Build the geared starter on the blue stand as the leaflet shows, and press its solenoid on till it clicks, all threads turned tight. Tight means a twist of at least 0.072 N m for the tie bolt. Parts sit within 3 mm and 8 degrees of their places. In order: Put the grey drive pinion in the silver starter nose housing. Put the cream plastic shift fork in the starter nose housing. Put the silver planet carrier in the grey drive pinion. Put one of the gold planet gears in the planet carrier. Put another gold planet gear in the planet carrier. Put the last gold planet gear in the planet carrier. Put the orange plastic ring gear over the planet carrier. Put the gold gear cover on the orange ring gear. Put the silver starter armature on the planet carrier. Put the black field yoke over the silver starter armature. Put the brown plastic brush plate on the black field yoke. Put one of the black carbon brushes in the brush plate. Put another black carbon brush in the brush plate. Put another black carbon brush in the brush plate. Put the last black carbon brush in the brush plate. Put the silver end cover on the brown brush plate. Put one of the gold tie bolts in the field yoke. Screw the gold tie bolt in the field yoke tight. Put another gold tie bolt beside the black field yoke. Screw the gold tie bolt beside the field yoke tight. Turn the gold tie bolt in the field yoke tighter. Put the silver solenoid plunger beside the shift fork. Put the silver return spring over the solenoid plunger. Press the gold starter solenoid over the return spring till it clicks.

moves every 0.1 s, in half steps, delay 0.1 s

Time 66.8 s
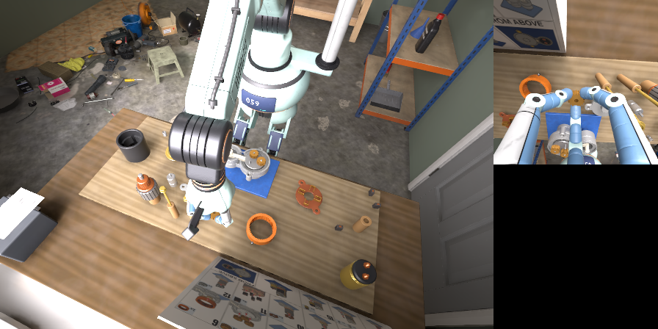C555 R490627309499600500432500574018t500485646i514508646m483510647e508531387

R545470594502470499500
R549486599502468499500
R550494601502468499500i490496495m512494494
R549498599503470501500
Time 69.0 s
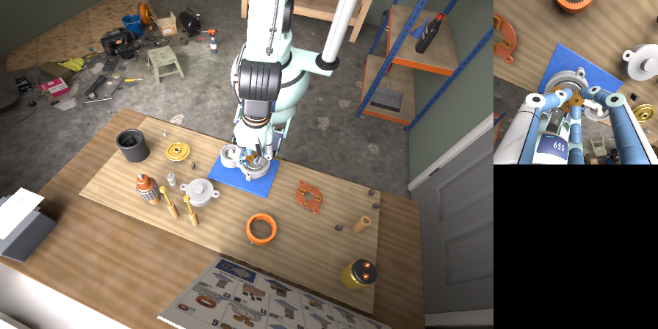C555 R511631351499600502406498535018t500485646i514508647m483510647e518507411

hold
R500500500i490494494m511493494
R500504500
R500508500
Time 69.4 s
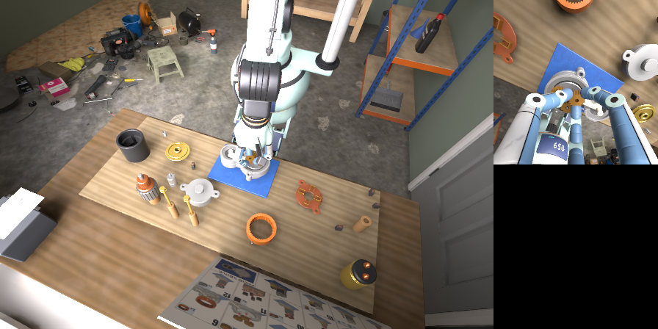C555 R511631351499600502406498535018t500486646i514509647m483510647e518507411

R500508500
R500506500
hold
hold
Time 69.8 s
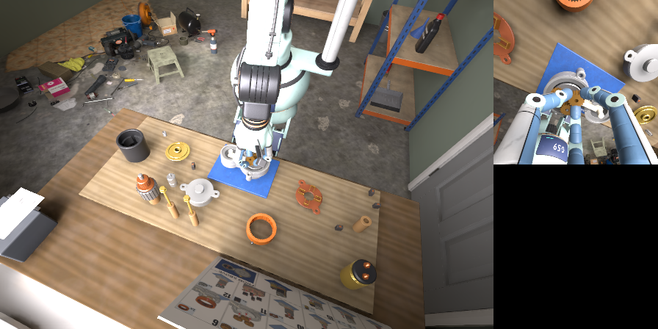C555 R511632351499600502406498535017t500486646i514507646m483509647e518508410

hold
Rt500504499i495497498m506497498
Rt500499500i499500500m501500500
Rt500498500i502501500m498501500
Rt500497500i503502500m497502500
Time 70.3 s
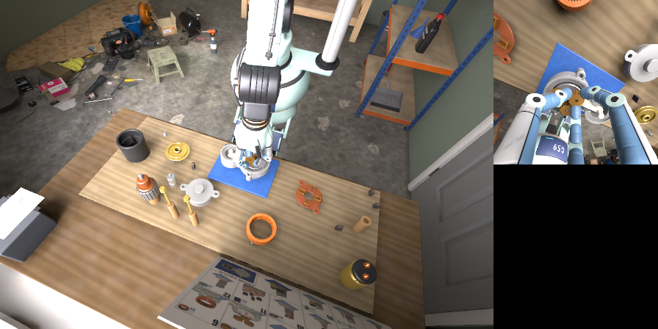C555 R511633351499600502406498535018t500485647i515507647m482510647e518508410

hold
hold
hold
hold
R500496500
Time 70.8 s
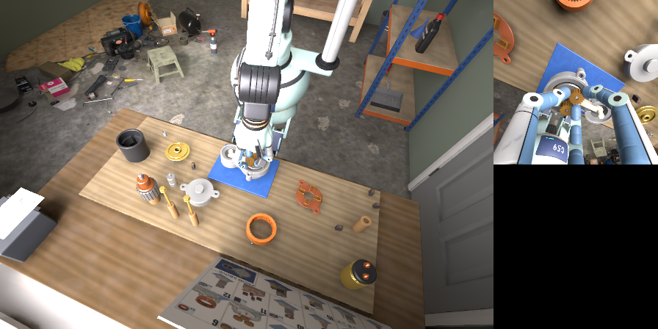C555 R511633351499600502406498535025t500482647i518509647m480512647e518508410

R500488500
R500486500t500498500m501499500
Rm503498500
hold
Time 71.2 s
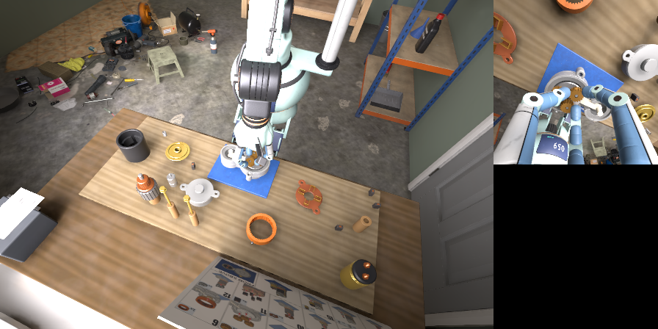C555 R511631351499600502406498535025t500481647i518509647m480512647e518507411

Ri500501500
hold
hold
R501486491t500489500i509505500m491506500
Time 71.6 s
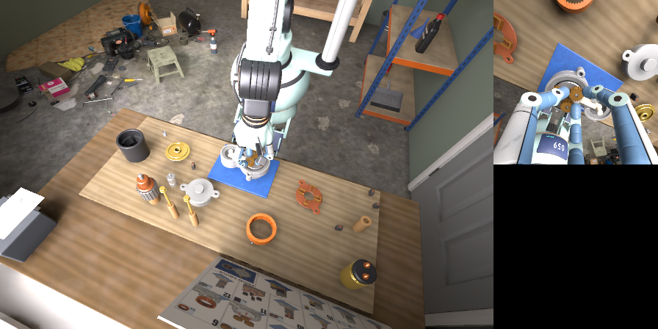C555 R511631351499600502406498535024t500480647i518510647m482510647e518507411

R504474477t500477500i519511500m480512500
R509480449t500469500i527515500m473516500
R514494423t500478499m479512499
R517510404499500498500
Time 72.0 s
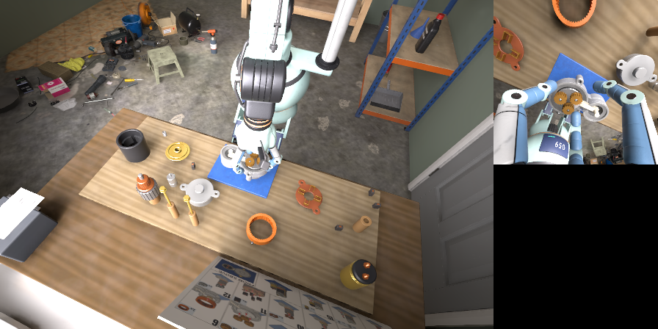C555 R512627343499600502406498535073t500454648i538522647m462522648e518508409

R517522400497500499500
R517530400t500499500
R519534404497500499500
R515542416
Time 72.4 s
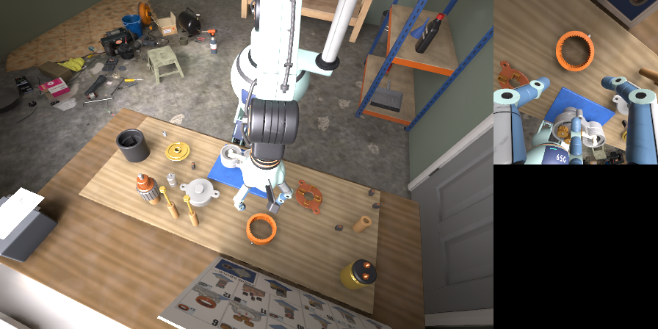C555 R516631321499600502406499535089t500447647i546526647m454527646e519520395

R511546433
R509542458496500500500
R505532481
R502518495
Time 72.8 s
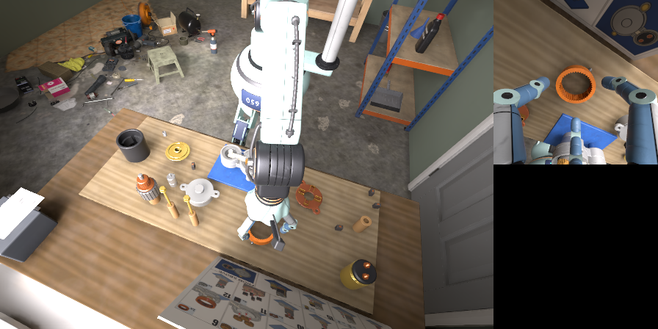C555 R519640309500600501406500535090t500447647i546526647m454527646e521533384

hold
hold
hold
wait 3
R498516501
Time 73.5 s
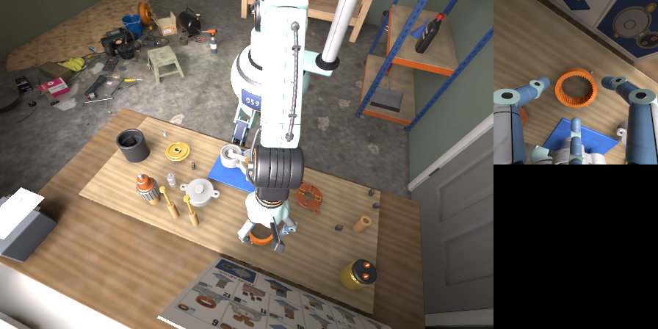C555 R519642309500600500406500535090t500447647i546526647m454527646e521535383

R499530503
R499534503
R500530500
R500518500
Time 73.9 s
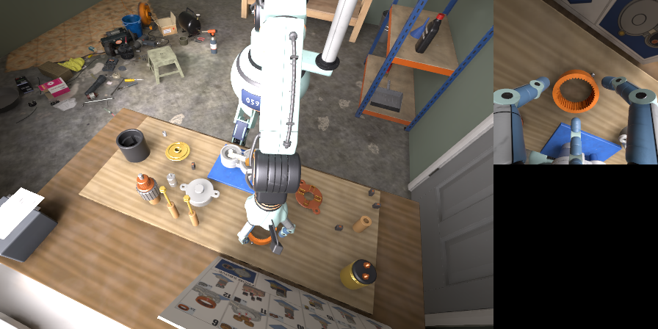C555 R518647309500600500406500535090t500447647i546526647m454527646e521537382

hold
hold
R500500500t500505500i496498500m504497500
hold
Rt500505500i496498500m505497500
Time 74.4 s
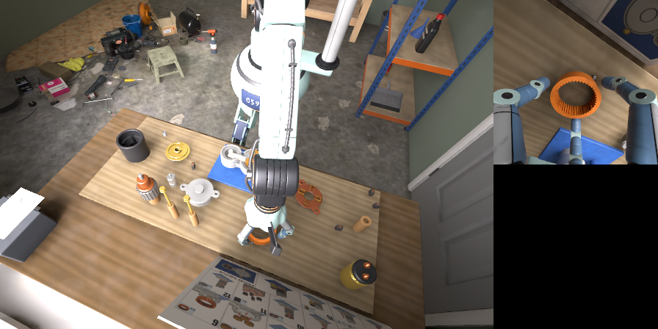C555 R518649309500600500406500535088t500448647i545526647m455526646e520538381

Rt500505500i496498500m504498500
Rt500505500i496498500m504498500
Rt500505500i496498500m504498500
Rt500500499i496498500m501500500
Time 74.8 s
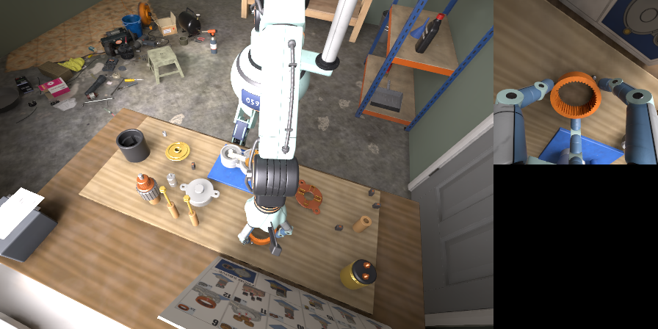C555 R518649309500600500406500535076t500455647i540523647m460523646e520538381

Rt500503499i496498499m504498499
Rt500510498i488493497m513492498
Rt500518497i480488495m521487495
Rt500520496i477487494m524486494
hold
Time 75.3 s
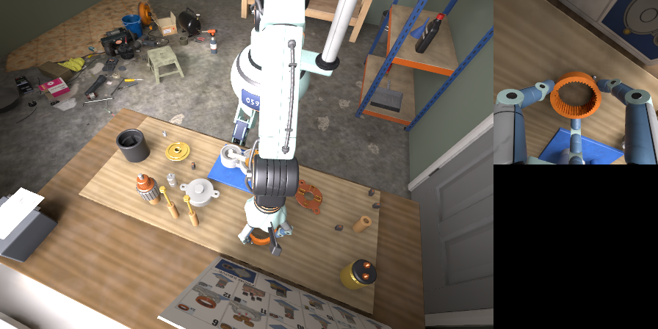C555 R518649309500600500406500535073t500456646i538522646m461522646e520538381

hold
R500482500
R499462503t500518496
R498440516
R497428534
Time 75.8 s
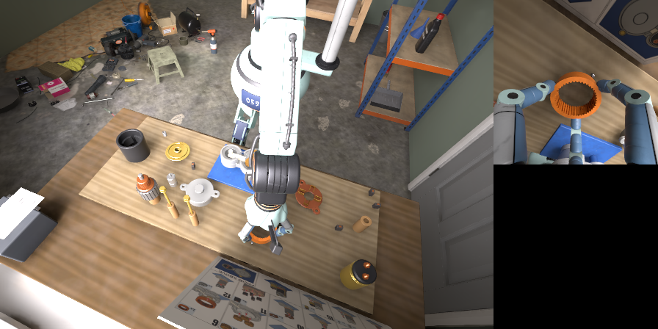C555 R518645309500600500406500535071t500457646i538522646m462523646e521536382

R496430558
R493440578
R492454592
R490466597
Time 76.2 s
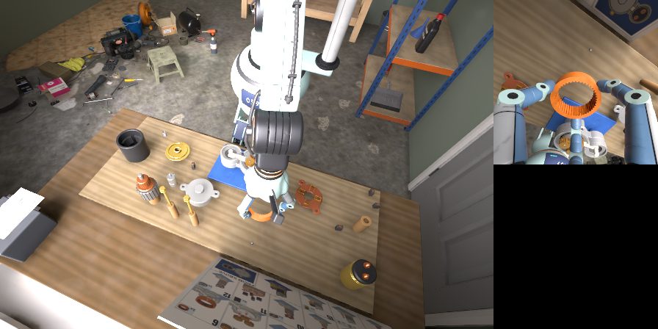C555 R517631321500600499406500535071t500457646i538522646m462523646e520521394

R489472600
R489476600i478486494
R491484594m522485494
R494492580
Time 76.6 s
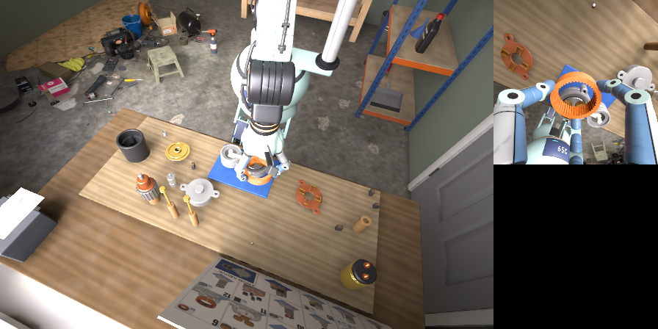C555 R516625339500600499406500535071t500457646i538522646m462523646e519507410

R494506550
R496518523
hold
R500504500
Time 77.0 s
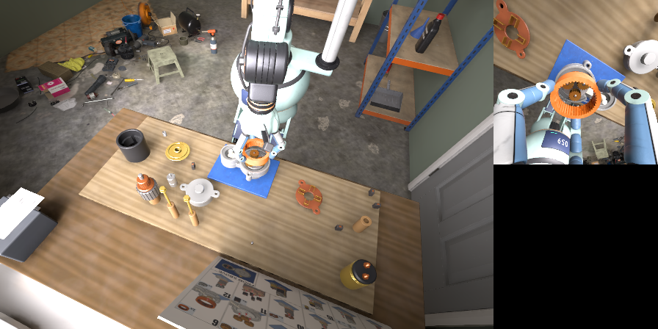C555 R514625354500600499406500535071t500457646i538522646m462522646e519503417

hold
hold
hold
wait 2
R501510502
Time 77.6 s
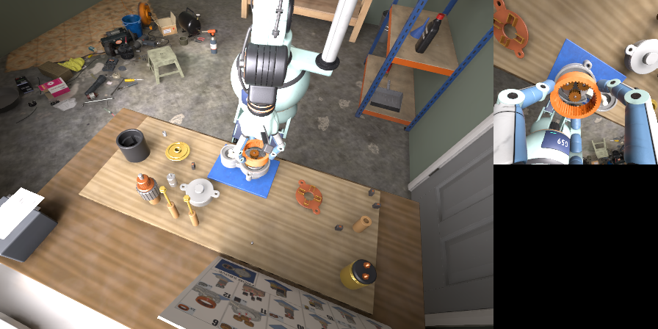C555 R514626354500600500406500535071t500457646i538522646m462522646e519503417

R501520502
R501516502
hold
hold
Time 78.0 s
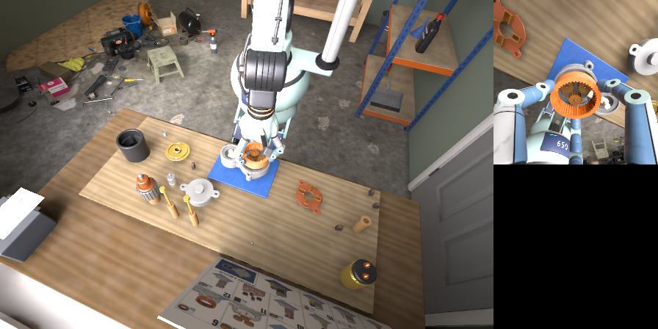C555 R514629354500600500406500535071t500457646i538522646m462522646e519504415

hold
R499502498499500498500m523487494
R499506498
R500510500
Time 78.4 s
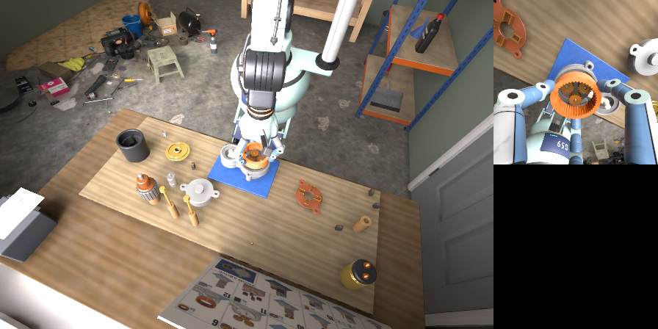C555 R514629354501600500406501535071t500457646i538522646m462522646e519504415

R501512502
R500512500
R500512500
R500510500
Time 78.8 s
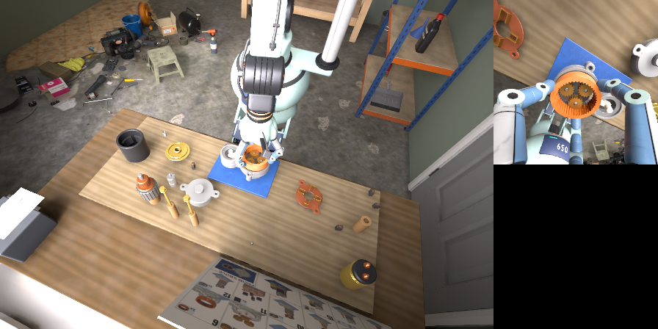C555 R514631354501600500406501535071t500457646i538522646m462523646e519505413

R500510500
R500508500
hold
hold
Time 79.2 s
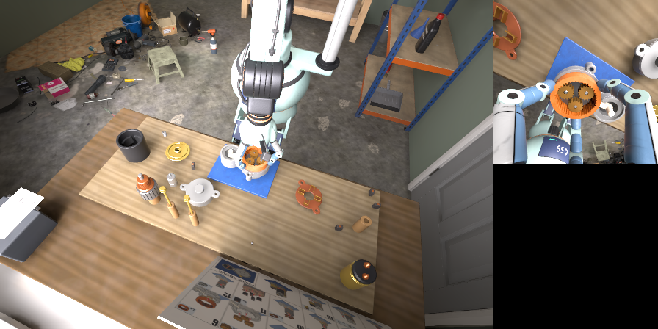C555 R514634354501600500406501535071t500457646i538522646m462522646e518506412

Rt500514497i483490496m517490496
Rt500505499i494497499m506496499
Rt500499500i501500500m499500500
Rt500497500i503501500m497502500
Rt500496500i503502500m497502500
hold
Ri502501500
Rt500499500i501501500
R500498500
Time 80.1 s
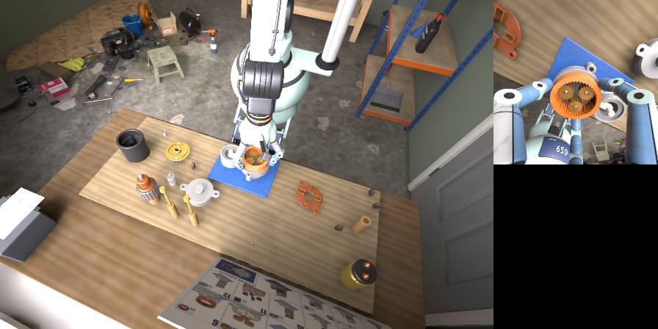C555 R514634354501600500406501535080t500452646i542524646m458525646e518506412

R500488500
R500476500
R500474500
R500478500
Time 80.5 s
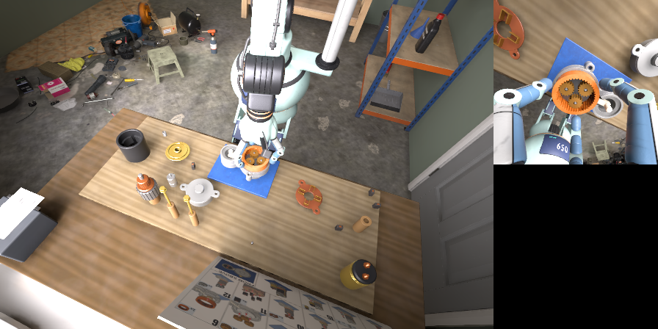C555 R514630354501600499406501535081t500451646i542524646m458525646e519505414

R499486498
R500496500
hold
hold
hold
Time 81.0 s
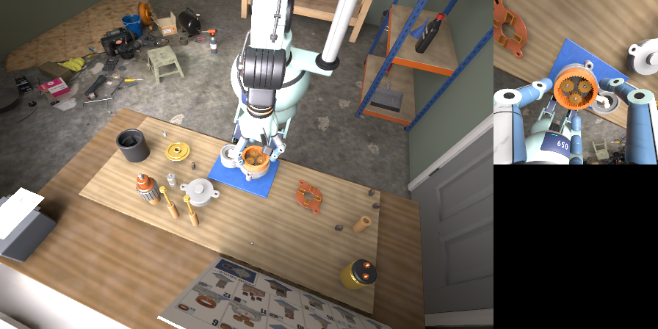C555 R514628354501600499406501535081t500451646i542524646m458525646e519504416

R500500500t500498501i502501501m498501501
Rt500490502i509505502m491505502
Rt500480502i519511502m481510502
Rt500475501i524514500m476514500
Rt500478499i520512498m480511498
Rt500487498
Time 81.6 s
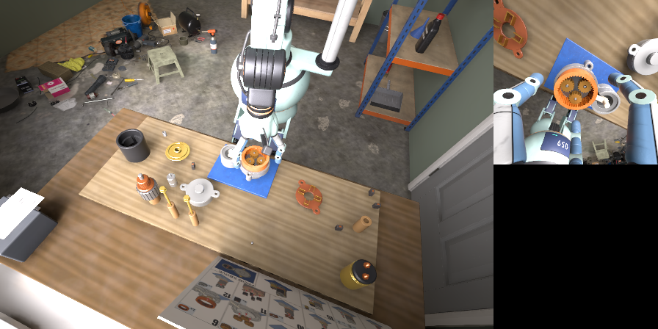C555 R514628354501600500406501535111t500437649i555532649m445532649e519504416

Rt500494498
hold
Rm499501500
R494496502t500512500i490494500m510494500
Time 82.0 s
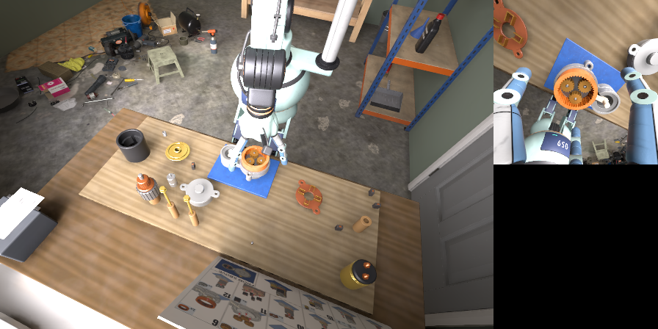C555 R514628354501600500406501535142t500419647i570541647m430540647e519504416

R483490505t500513500
R471488508t500511500i491494500m509495500
R461492511t500507499i492495499m508495499
R460496512t500505500i491495500m509495500
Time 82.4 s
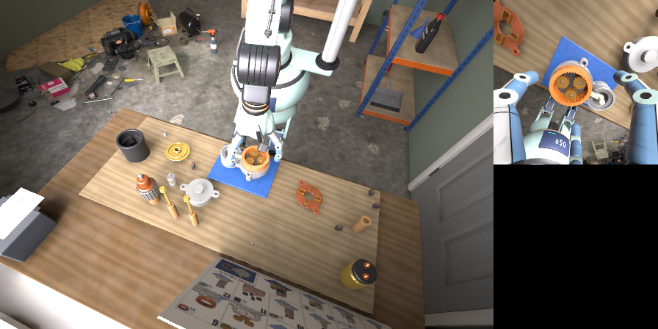C555 R511626355501600500406501535123t500431647i560535647m440535647e518503417

R460498512501500502500t500505500i491495500m509495500
R458500513t500506500i490494500m510494500
R458502513t500507500i490494500m510494500
R459502510t500508500i490494500m510494500
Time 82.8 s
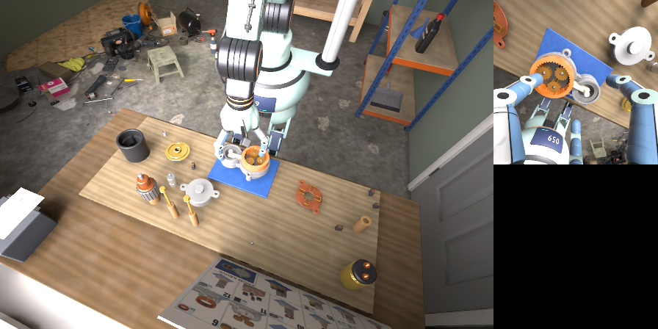C555 R503626358501600500406501535105t500437647i551530647m449530647e515503419

R460504512t500508500i490494498m510494498
R460504512t500508500i490494494m510494494
R460504512t500508500i490494490m510494490
R460504512t500509499i489494488m511494488
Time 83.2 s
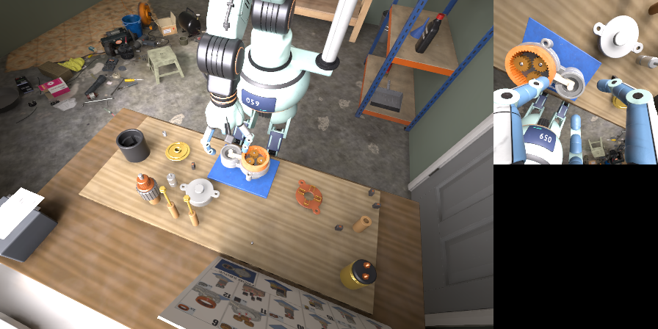C555 R493627361501600500406501535076t500448647i537521645m463521645e512503419

R458504513t500512493i490494491m510495491
R458504513t500512490i491495495m509495495
R460504512t500512488i492495499m508495499
R460504512t500511492i495497500m505497500
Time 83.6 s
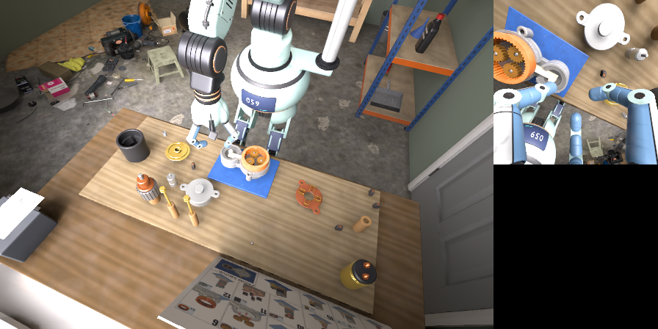C555 R485627363501600500406501535050t500460643i526515633m474515633e509503419

R460506512t500508496i496498500m504498500
R460506512t500506499m502499500
R460508512t500506500
R460508512t500500499i498499499m502498499
